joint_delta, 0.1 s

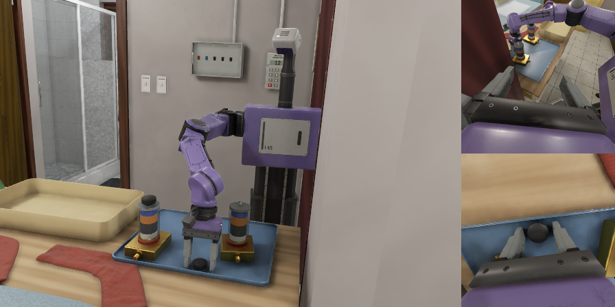R joints 91 23 69 45 -56 -80 -130, 701 -250 24, 17 -2 -99, -10 -100 0, 58. L joints 163 82 43 133 -24 -56 158, 392 130 338, 26 -83 -49, -97 -24 -9, 94. Torso joints 785. Base. Camera 1495 -147 521, -97 -5 -24, -6 100 5

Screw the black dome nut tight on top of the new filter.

R500499500499500500500477 B500500500
